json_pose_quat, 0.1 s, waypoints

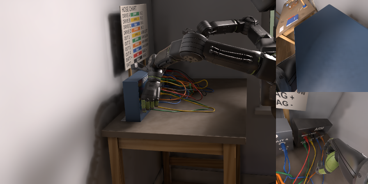R 470 -357 163, 15 10 -98, 58 -81 0, 26, tips 17 18 107, 17 75 108, 6 44 74, -10 40 66, -21 39 59. L 576 145 39, 17 -19 -97, 3 -98 19, 0, tips 15 -35 105, 19 -57 107, 6 -45 62, -10 -42 56, -22 -42 51. Base. Camera 138 1486 504, 32 -91 -26, -95 -31 -7
{"right": {"position": [0.470, -0.357, 0.163], "rotation": [0.027, -0.948, -0.304, -0.086], "gripper": 0.026, "thumb": [0.017, 0.018, 0.107], "index": [0.017, 0.075, 0.108], "middle": [0.006, 0.044, 0.074], "ring": [-0.010, 0.040, 0.066], "little": [-0.021, 0.039, 0.059]}, "left": {"position": [0.576, 0.145, 0.039], "rotation": [0.096, 0.992, 0.023, 0.083], "gripper": 0.000, "thumb": [0.015, -0.035, 0.105], "index": [0.019, -0.057, 0.107], "middle": [0.006, -0.045, 0.062], "ring": [-0.010, -0.042, 0.056], "little": [-0.022, -0.042, 0.051]}, "base": [0.000, 0.000, 0.000]}

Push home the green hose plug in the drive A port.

{"right": {"position": [0.471, -0.358, 0.163], "rotation": [0.028, -0.949, -0.302, -0.087], "thumb": [0.016, 0.018, 0.107], "ring": [-0.010, 0.040, 0.065], "little": [-0.022, 0.040, 0.059]}, "left": {"position": [0.579, 0.145, 0.040], "rotation": [0.096, 0.991, 0.023, 0.085], "thumb": [0.020, -0.048, 0.099], "index": [0.022, -0.043, 0.099], "middle": [0.006, -0.044, 0.063], "ring": [-0.010, -0.043, 0.056]}}
